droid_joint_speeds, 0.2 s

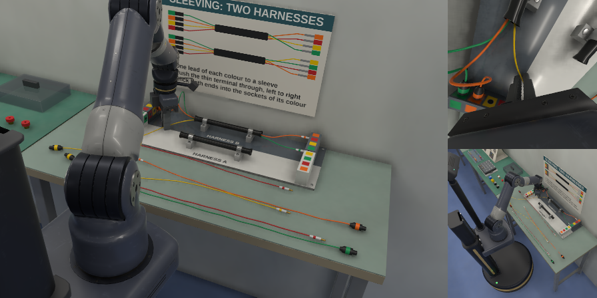R joints -21 54 68 1 57 -118, 569 203 20, 0 1 -100, -65 -76 -1, 8. Torso joints 456. Base. Camera -381 -430 691, 76 34 -55, 44 -89 6

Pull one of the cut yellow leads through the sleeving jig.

[0.00, 0.01, -0.01, 0.00, 0.02, 0.00, 1.00, 0.000, 0.000, 0.000, 0.00]
